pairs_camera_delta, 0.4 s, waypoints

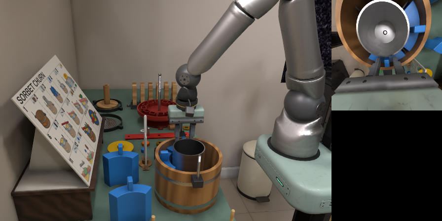R 62 99 940, -3 91 41, -99 3 -13, 36. Base. Camera 632, 3 -91 -41

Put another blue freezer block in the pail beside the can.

position x=-26 y=-43 z=-24 rotation rx=+0.1 ry=-0.1 rz=+0.1 | base forward=+0 left=+0 turn_left=+0.0
